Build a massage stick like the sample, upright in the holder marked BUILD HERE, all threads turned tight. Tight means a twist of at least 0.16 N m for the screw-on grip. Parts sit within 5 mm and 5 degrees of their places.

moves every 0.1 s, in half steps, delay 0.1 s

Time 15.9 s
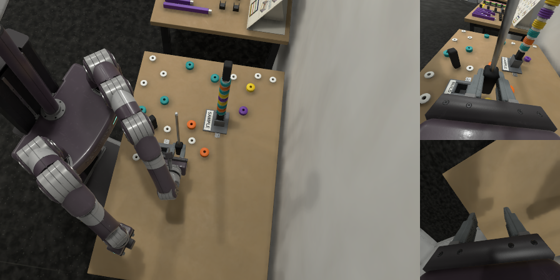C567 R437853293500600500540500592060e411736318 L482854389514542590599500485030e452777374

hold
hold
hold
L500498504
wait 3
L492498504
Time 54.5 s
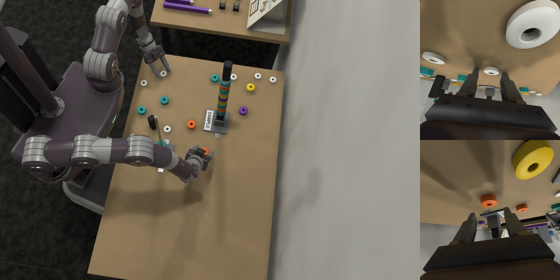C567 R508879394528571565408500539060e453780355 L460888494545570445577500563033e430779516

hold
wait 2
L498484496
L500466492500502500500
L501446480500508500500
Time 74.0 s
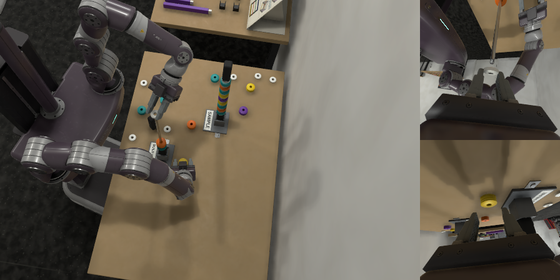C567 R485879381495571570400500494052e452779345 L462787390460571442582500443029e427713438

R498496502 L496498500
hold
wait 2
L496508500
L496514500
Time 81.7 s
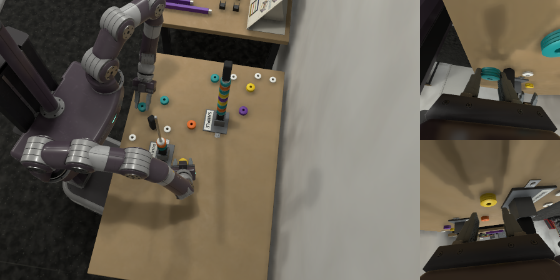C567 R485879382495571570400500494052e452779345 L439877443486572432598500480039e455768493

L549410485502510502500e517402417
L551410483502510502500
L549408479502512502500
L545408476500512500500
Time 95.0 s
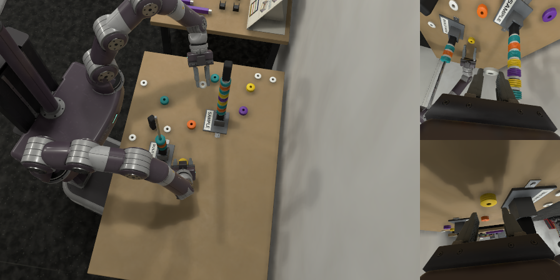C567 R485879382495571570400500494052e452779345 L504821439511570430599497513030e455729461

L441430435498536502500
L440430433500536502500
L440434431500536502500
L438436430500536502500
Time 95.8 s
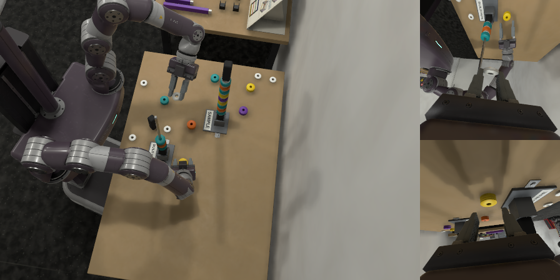C567 R485879382495571570400500494052e452779345 L478794410473571435592499461030e436715443

L438464426500526502500
L444476431500520502500
L459488448498512502500
L472496464
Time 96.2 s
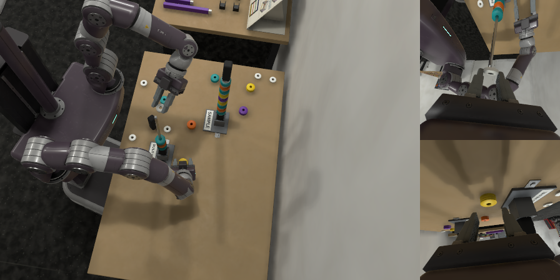C567 R485879382495571570400500494052e452779345 L465786394461571442583500444030e428713438

L485500483
hold
hold
hold
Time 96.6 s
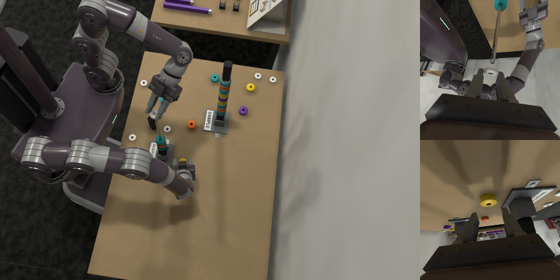C567 R485879382495571570400500494052e452779345 L462786390459570442582500442030e427713438

L498498498
hold
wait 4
L498500502
hold
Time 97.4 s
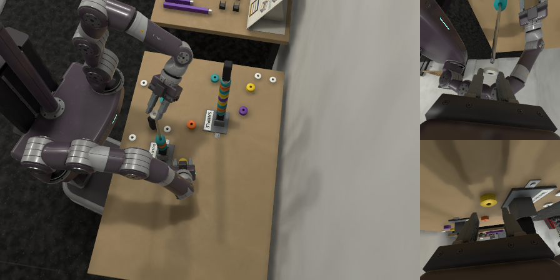C567 R485879382495571570400500494052e452779345 L462786390459570442582500443030e427713438

hold
hold
R498504504 L498506500
R498512508 L498514502
R497522512 L498514502
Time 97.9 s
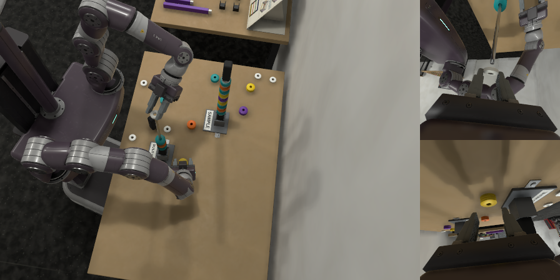C567 R485879382495571570400500494052e452779345 L462787390459570442582500442030e428713438

R497530514 L498510500
R495530512 L498508500
R496526508 L498506500
R498518504 L498506500
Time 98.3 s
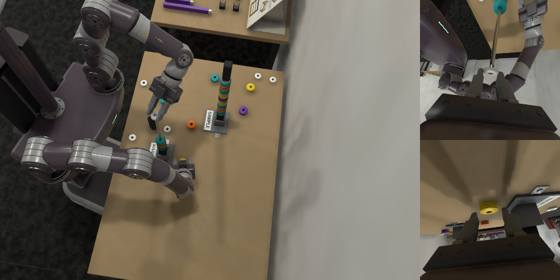C567 R485885385495571571400500493052e453785347 L462790390459570442582500442030e429714437

R500510500 L498506500
hold
L496500500
R498498500500500500476
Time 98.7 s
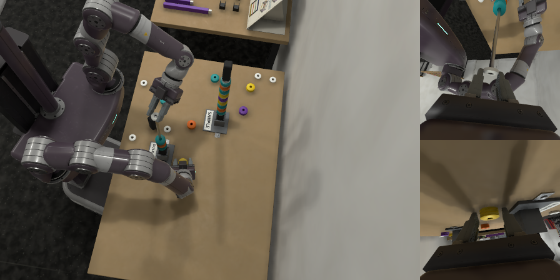C567 R485888385495571571400500493052e453788347 L462791390459570442582500443030e430714437

hold
hold
hold
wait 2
L498512500
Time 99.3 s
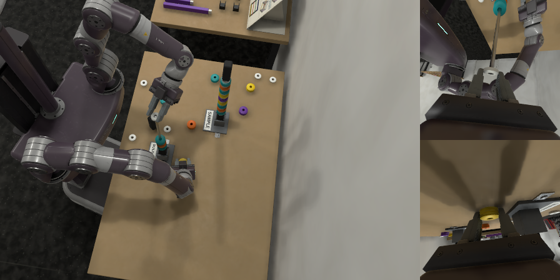C567 R485888385495571571400500493039e453788347 L462791390459570442582500443030e430714437

L498528500
L498548500
L498566500
L498582500
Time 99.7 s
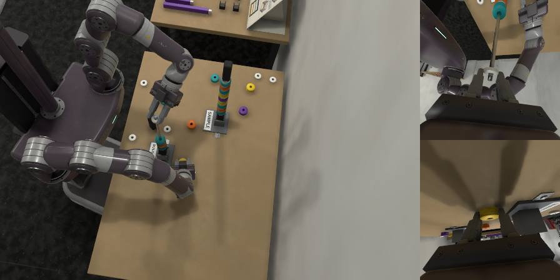C567 R485888385495571570400500494039e453788347 L462798390459570442582500442030e433715436

L496592500
L496596500
L498594502
L498590502
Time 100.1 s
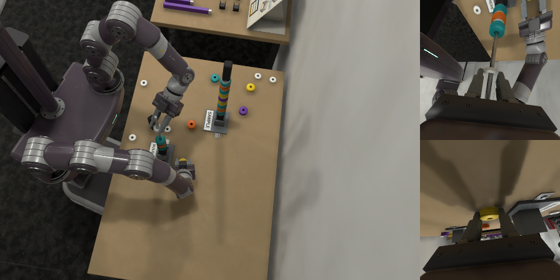C567 R485888385495571570400500494039e453788347 L462818390458570442582500442030e446722433

L496584500
L498568500
L498548500
L498526500
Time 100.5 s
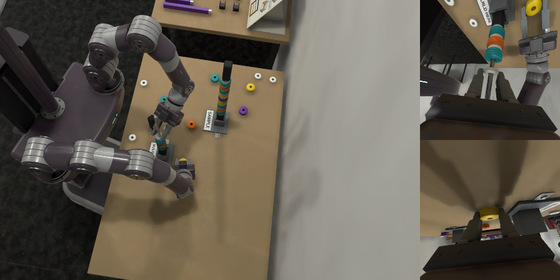C567 R485888385495571570400500494039e453788347 L462834390458570442582500442030e459732430

R498496500 L498510500500500498530
R498482500 L498502500
R496464500
R496440496
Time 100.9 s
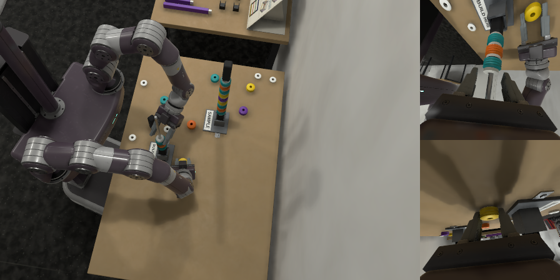C567 R485887385495571571400500494039e453786347 L462840390459570442582500442060e461735430

R496420494500502500500 L498498502
R493406490502504500500 L505498512
R491398483502506500500 L515496527
R489396479502508500500 L523498549500496500500
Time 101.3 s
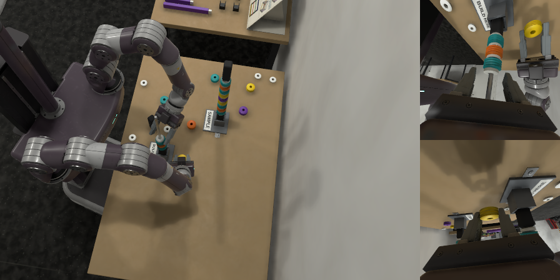C567 R484871384497571571400500496039e450771346 L463840391459570442582500442060e462735431

R487396479502508502500 L528504570500492498500
R487396481504508502500 L525512584500486496500
R487394481504510502500 L519520591498480496500
R487394485502510502500 L505526594498476496500
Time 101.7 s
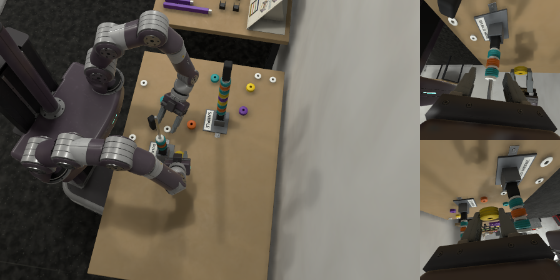C567 R482849379502570572400500503039e442751344 L469841405464571439585498448060e464736441

R489394487502510500500 L493530594500472496500
R489394489502512500500 L479532591500468496500
R484394493502512502500 L469532586500468498500
R478396497502510502500 L461532584502468500500
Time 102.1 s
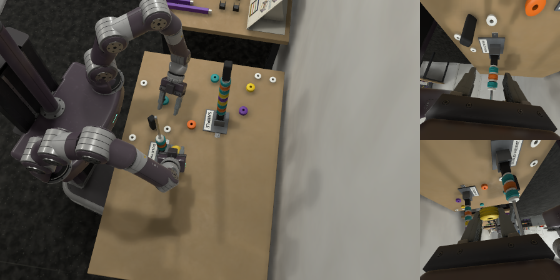C567 R480826377509569572401500512039e429735343 L468847426480570432594495467060e463740460

R472398500502512502500 L453532582502466502500
R464402508500512502500 L448530579502464504500
R455406514498512500500 L446530577504466504500
R447412523498512500500 L446532577504466504500
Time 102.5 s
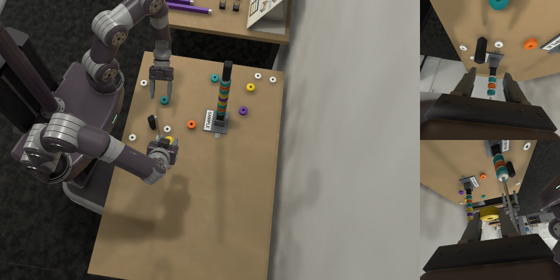C567 R475807377514569571402499520039e413721346 L461854442495570428599496489060e454746481

R448420535498510500500 L446534577502466504500
R461442554498508500500 L446536575502466504500
R478464565500506500500 L448540577502466504500
R495482556 L452544577502466502500
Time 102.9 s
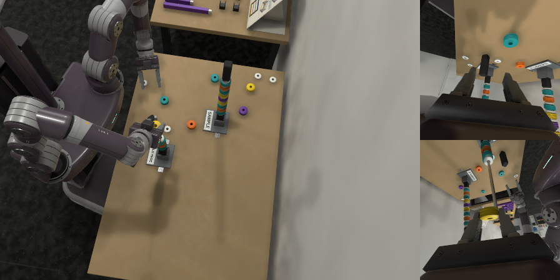C567 R464788385521571567405500530039e393713352 L448862462515570430598498519060e437753498

R506496536 L454548574502466502500
R505502516500500500500 L460548566502470502500
L467548554502476502500
R500498498 L478540537502484502500
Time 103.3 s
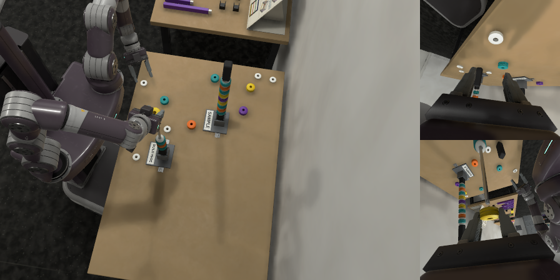C567 R464787394522571567405500531039e391712355 L438872478531570435591499542060e419763509

R500498498 L489528519502492502500
L496516506
hold
hold
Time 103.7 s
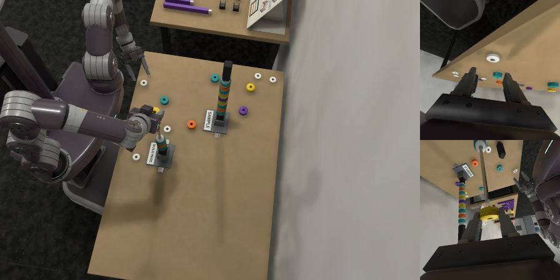C567 R464787395522571567405500531039e391712355 L435879484535570438587500549060e414770512

hold
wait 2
R500500496 L502498498
hold
R500500496
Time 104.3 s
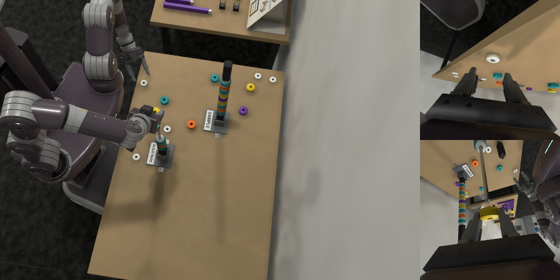C567 R464787394522571567405500531039e391712355 L435879483535571438587500549060e414769512

hold
hold
R498508498 L502504496
R498514498 L504512492
R500514498 L507524488
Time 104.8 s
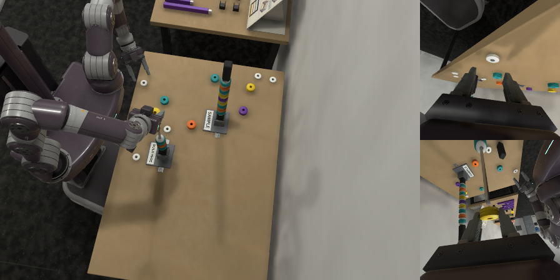C567 R464787394522571567405500531039e392713355 L435879483535571439587500549060e414770512

R500512498 L509532486
R500512498 L507532488
R498512498 L504526492
L502516496
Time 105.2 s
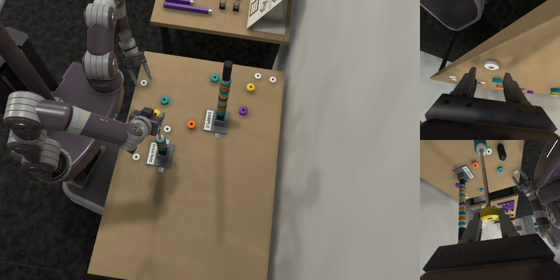C567 R464791394522571567405500531039e393713355 L437886481535570438587500549060e416776513

L500508498
hold
hold
L498500498500500500460
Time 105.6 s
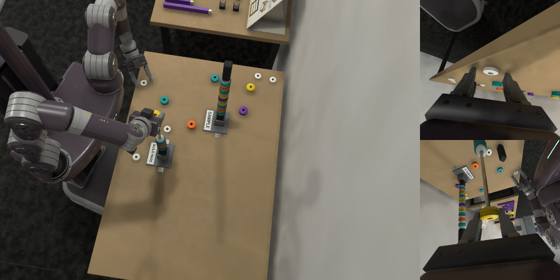C567 R464792394522571567405500531039e394713355 L437888481535571438587500549060e416779514

hold
L500498500
hold
L500498498
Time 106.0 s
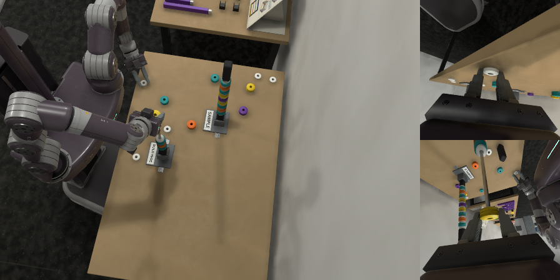C567 R464791394522571567405500531039e394713355 L437888481535571438587500549031e416779514

hold
hold
hold
R500510498 L500482498
R500526498 L502462496
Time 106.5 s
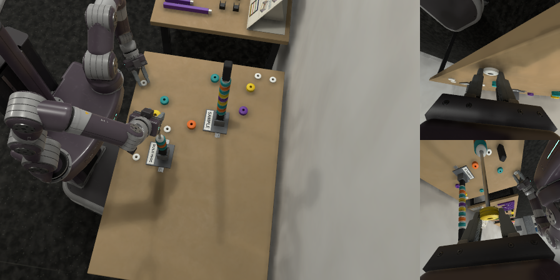C567 R464792394522571567405500531039e394713355 L437888481535571438587500549031e416779514

R500546496 L507438488502506500500
R500564496 L511418479502510500500
R500578496 L520406467502516500500
R498588496 L524404459502520502500
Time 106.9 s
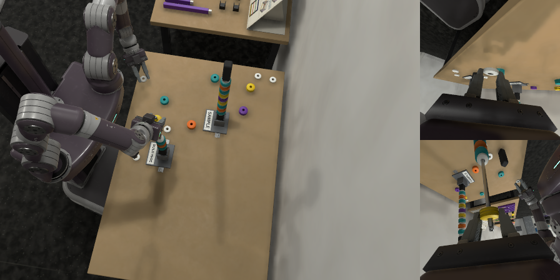C567 R464803394522571567405500531039e400715355 L439873478531572438589499545031e419766510

R498594496 L529406451502524502500
R498594498 L531408448500526500500
R498588498 L533410444500528500500
R498580496 L533410440498530500500
